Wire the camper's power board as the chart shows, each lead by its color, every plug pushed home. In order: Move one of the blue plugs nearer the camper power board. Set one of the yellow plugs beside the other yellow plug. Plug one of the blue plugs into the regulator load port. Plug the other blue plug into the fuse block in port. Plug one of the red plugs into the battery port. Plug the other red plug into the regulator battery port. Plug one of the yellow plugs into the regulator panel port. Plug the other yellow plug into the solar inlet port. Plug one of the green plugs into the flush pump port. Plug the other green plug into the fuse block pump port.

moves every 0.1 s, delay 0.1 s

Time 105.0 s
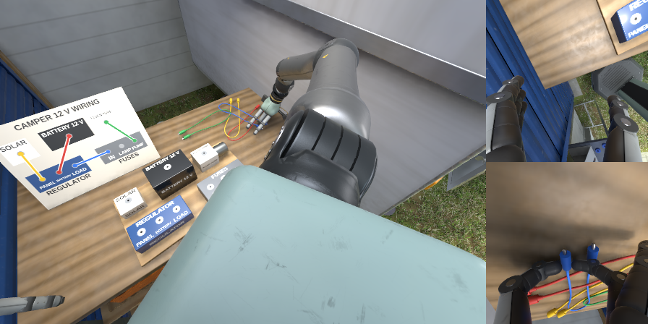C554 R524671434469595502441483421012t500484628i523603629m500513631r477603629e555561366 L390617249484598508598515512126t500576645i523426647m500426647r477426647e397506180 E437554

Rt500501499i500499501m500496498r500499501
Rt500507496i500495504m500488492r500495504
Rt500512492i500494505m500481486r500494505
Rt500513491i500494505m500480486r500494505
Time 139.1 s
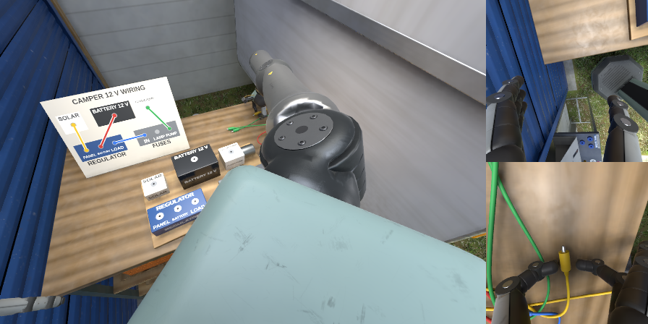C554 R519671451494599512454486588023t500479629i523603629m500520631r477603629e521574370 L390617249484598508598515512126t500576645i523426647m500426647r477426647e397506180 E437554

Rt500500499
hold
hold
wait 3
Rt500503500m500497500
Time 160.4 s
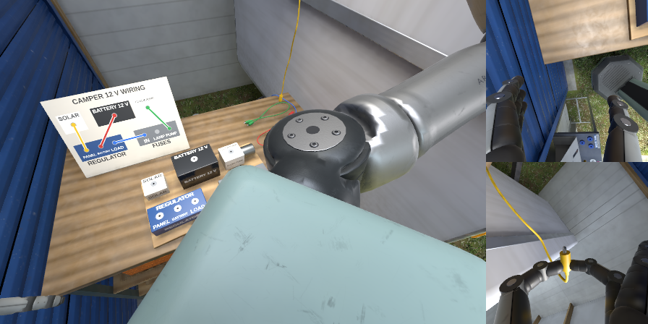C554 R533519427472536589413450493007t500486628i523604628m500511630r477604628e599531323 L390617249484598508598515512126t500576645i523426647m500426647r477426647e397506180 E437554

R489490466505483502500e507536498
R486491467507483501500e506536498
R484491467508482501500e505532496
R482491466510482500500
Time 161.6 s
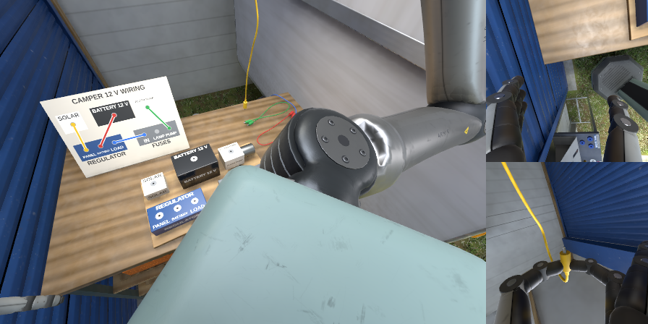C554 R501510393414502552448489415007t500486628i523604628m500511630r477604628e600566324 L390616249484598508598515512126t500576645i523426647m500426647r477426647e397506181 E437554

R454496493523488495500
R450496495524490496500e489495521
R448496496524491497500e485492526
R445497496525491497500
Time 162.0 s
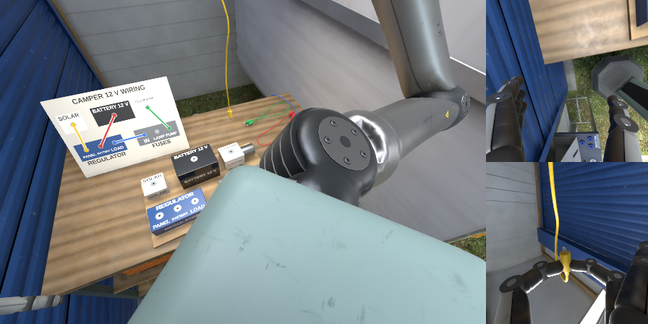C554 R479509391407492536463523410007t500486628i523604628m500511630r477604628e594565334 L390617249484598508598515512126t500576645i523426647m500426647r477426647e397506181 E437554

R442497495525493497500
R441497489524494498500
R439498480525495499500
R440499474524496500500
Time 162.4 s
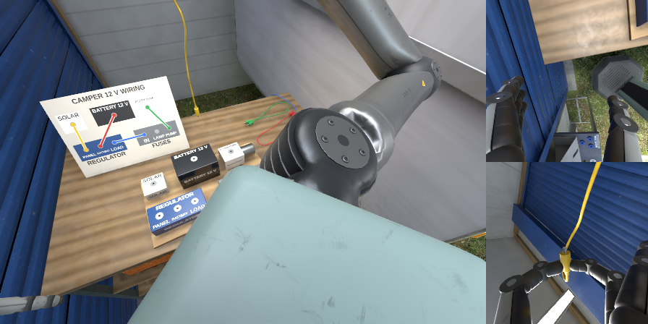C554 R453508386404485522473556422007t500486628i523604628m500511630r477604628e584558348 L390616249484598507598515512126t500576645i523426647m500426647r477426647e397506180 E437554

R439500471523497500500
R440501472522498500500
R441503473520499500500
R441505474519500500500
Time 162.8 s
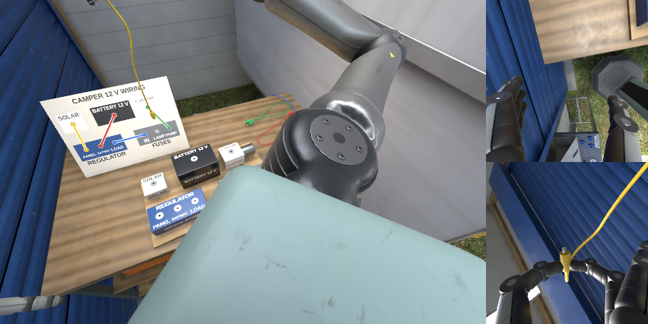C554 R426509374403479512476579444007t500486628i523604628m500511630r477604628e567551361 L390616249484598508598515512126t500576645i523426647m500426647r477426647e397505180 E437554

R442507475518501500500
R443508475517501499500
R444509476516501498500e445492517
R444512476515502498500e444490513
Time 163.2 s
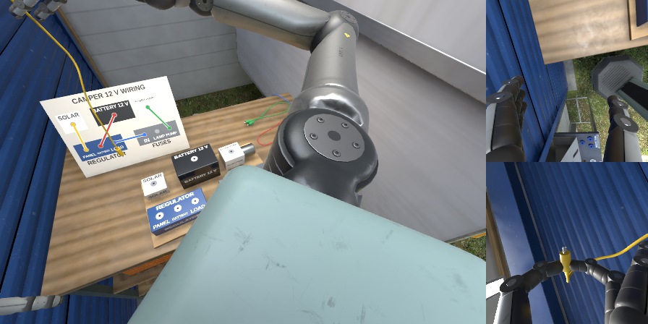C554 R403512365403478508477590464007t500486628i523604628m500511630r477604628e550549369 L390616249484598508598515512126t500576645i523426647m500426647r477426647e398505180 E437554

R444513477514502498500
R447513479512502497500
R450513481511502496500
R455513483510502496500
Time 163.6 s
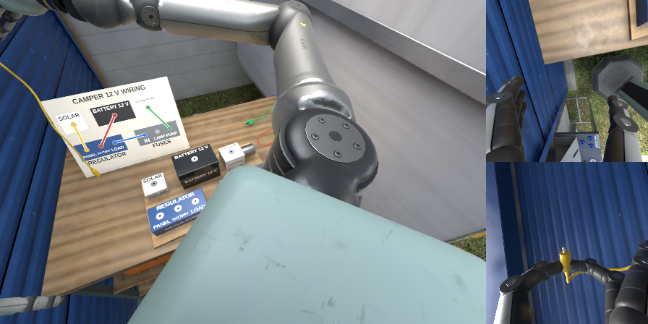C554 R376520355402481506481597485007t500486628i523604628m500511630r477604628e521545372 L391617249484598508598515512126t500576645i523426647m500426647r477426647e398506180 E437554

R461512484509502497500
R468509487507502498500
R472508489505501498500
R476507490505501498500
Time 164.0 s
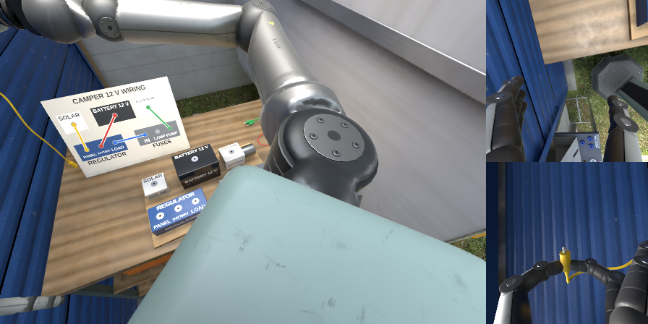C554 R362525350401484506484599496007t500486628i523604628m500511630r477604628e508545371 L391617249484598508598515512126t500576645i523426647m500426647r477426647e398505180 E437554

R482505492504501498500
R488503494503501499500
R492501495e488495496
R497500497e494497498
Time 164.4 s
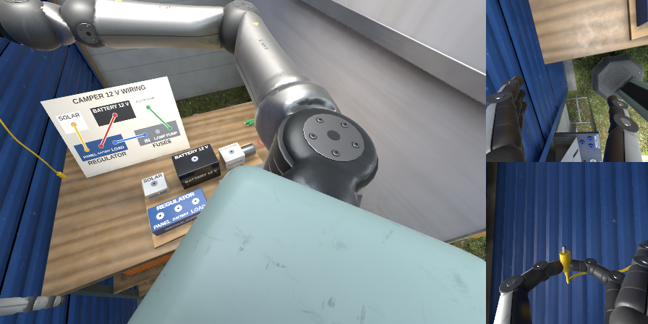C554 R354527348401486507486599502007t500486628i523604628m500511630r477604628e499544369 L391617249484598508598515512126t500576645i523426647m500426647r477426647e398505180 E437554

hold
R501499499500500499500
R501499499
hold
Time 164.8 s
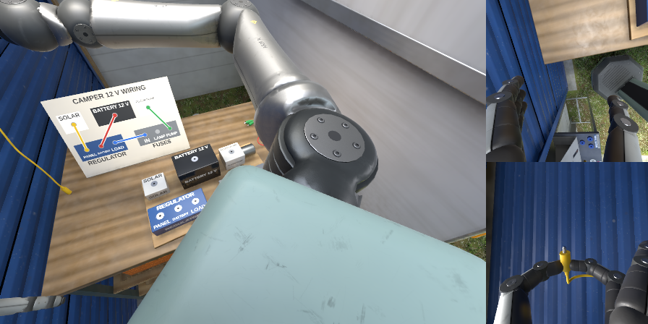C554 R354528348401487507487599502007t500486628i523604628m500511630r477604628e498544369 L391617249484598508598515512126t500576645i523426647m500426647r477426647e398505180 E437554

hold
hold
hold
R502498499
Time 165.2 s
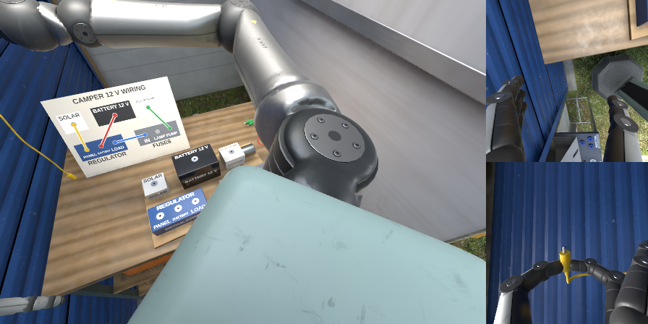C554 R354528347401487507487599502007t500486628i523604628m500511630r477604628e498544369 L391617249484598508598515512126t500576645i523426647m500426647r477426647e398506180 E437554

hold
hold
hold
R501502498508501498500
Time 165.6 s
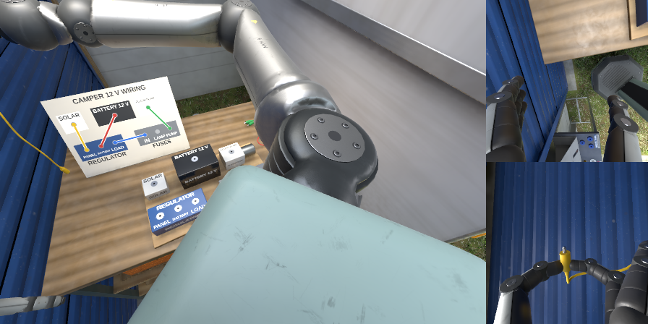C554 R354527348401487507487599502007t500486628i523604628m500511630r477604628e498544369 L391617249484598508598515512126t500576645i523426647m500426647r477426647e398506180 E437554

R502505497516502494500
R503509495524503490500
R503513492530503486500
R505519483530501483500
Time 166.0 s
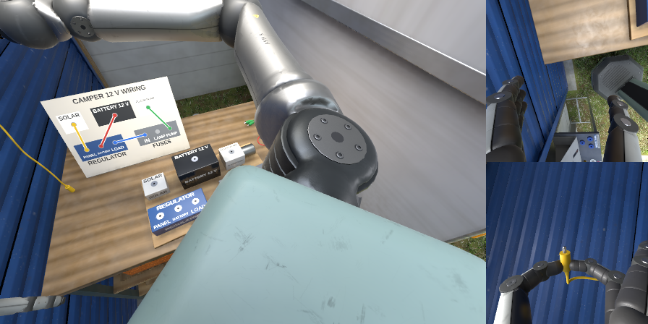C554 R355531347400496507498596530007t500486628i523604628m500511630r477604628e499541369 L391617249484598508598515512126t500576645i523426647m500426647r477426647e398506180 E437554

R506525473526499481500e492477493
R507527466519498482500
R508527462513497483500
R508529461510497483500
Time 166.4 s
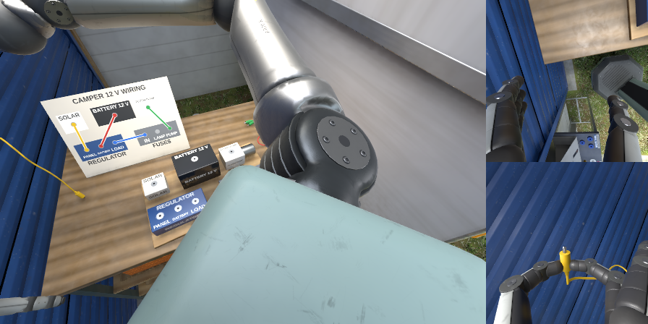C554 R357543335402519507519577561007t500486628i523604628m500511630r477604628e497532366 L391617249484598508598515512126t500576645i523426647m500426647r477426647e398505180 E437554

R507530460509497484500
R507531459509496485500
R508532460508496485500
R509534460508495485500
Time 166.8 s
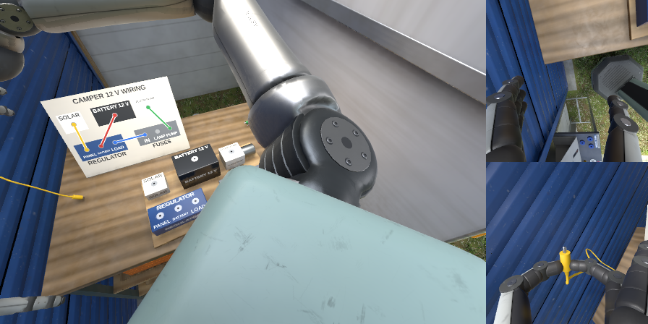C554 R361557318408540506532562572007t500486628i523604628m500511630r477604628e488526361 L391617249484598508598515512126t500576645i523426647m500426647r477426647e398505181 E437554

R511535461508495485500e472488479
R513536464507495485500e475489480
R516536467507494486500
R521538469507493486500
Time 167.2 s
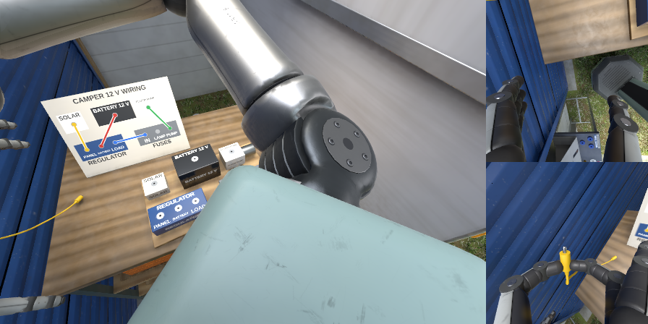C554 R366573302419558505537545581007t500486628i523604628m500511630r477604628e477521353 L391617249484598508598515512126t500576645i523426647m500426647r477426647e398506181 E437554

R523538474506493487500
R525540478505494486500
R526541484504494486500
R527543491504495487500
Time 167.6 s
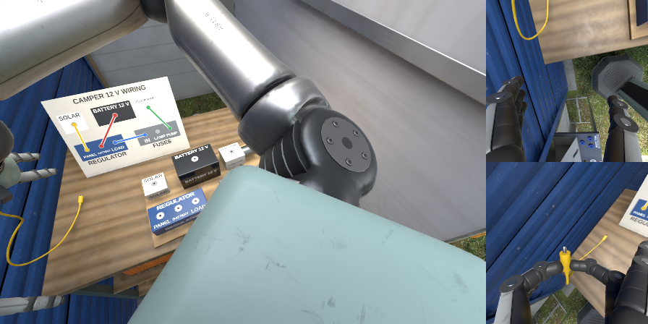C554 R376591291432573503536530588007t500486628i523604628m500511630r477604628e470521347 L391617249484598508598515512126t500576645i523426647m500426647r477426647e398506181 E437554

R527544499503497487500e492510497
R526545506502498487500
R523545513502499487500
R520546517502500486500
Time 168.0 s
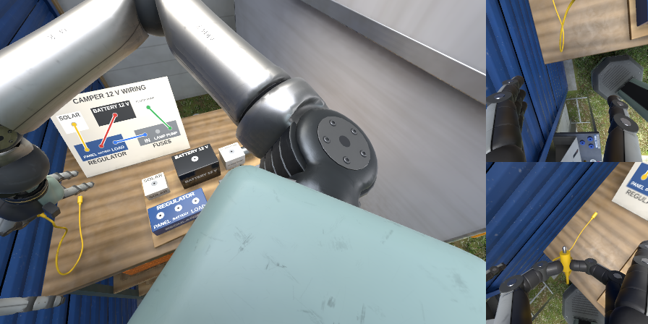C554 R389614293449586504537517591007t500486628i523604628m500511630r477604628e466528347 L391617249484598508598515512126t500576645i523426647m500426647r477426647e398506181 E437554

R515548520502500486500
R507550521502500486500
R500553522502500484500
R493553521502500484500
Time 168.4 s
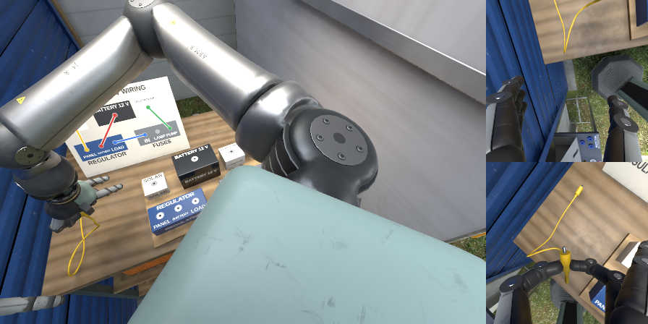C554 R393637302470595507540506592007t500486628i523604628m500511630r477604628e461539345 L391617249484598508598515512126t500576645i523426647m500426647r477426647e398506181 E437554

R489551519503500484500
R490549515503501483500
R493543509503501483500
R496534505502500486500
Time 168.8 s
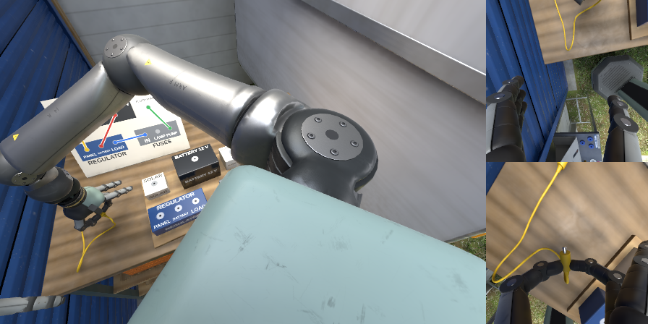C554 R389658309496599511540492591007t500486628i523604628m500511630r477604628e450551332 L391617249484598508598515512126t500576645i523426647m500426647r477426647e398505181 E437554

R499524502502500490500
R501517500501501495500
R501514500
R501511501
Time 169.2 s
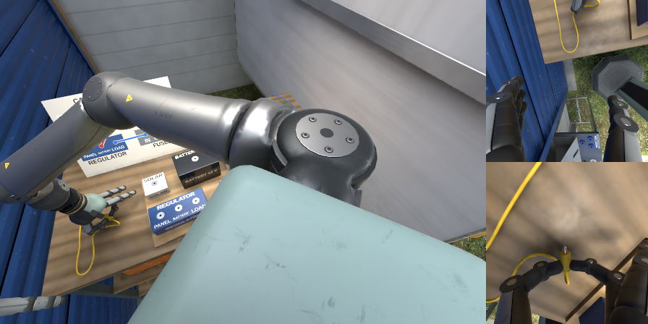C553 R389667310506599512539487591007t500486628i523604628m500511630r477604628e445557323 L391617249484598508598515512126t500576645i523426647m500426647r477426647e399505181 E437554

R501509500
R501507500
R501504500
R501502500
